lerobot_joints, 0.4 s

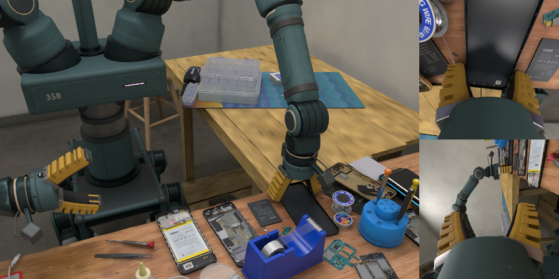R joints 47 82 52 85 14 54 -32, 580 -57 145, 0 100 0, 0 0 -100, 75. L joints 25 61 4 76 -35 40 -1, 609 364 9, 0 0 -100, -8 -100 0, 68. Torso joints 108. Camera 1128 -37 566, -78 29 -55, 35 94 0
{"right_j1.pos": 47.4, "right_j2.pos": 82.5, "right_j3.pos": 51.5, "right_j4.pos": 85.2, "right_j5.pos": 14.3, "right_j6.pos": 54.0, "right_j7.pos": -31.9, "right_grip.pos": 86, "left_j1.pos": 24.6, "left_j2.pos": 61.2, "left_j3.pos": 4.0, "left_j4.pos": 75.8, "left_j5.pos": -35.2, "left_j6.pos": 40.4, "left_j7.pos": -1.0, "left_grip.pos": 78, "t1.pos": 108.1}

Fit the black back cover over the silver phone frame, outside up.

{"right_j1.pos": 47.4, "right_j2.pos": 82.4, "right_j3.pos": 51.5, "right_j4.pos": 85.3, "right_j5.pos": 14.3, "right_j6.pos": 54.0, "right_j7.pos": -31.9, "right_grip.pos": 85, "left_j1.pos": 24.5, "left_j2.pos": 60.8, "left_j3.pos": 4.0, "left_j4.pos": 76.2, "left_j5.pos": -35.2, "left_j6.pos": 40.4, "left_j7.pos": -1.0, "left_grip.pos": 71, "t1.pos": 108.0}
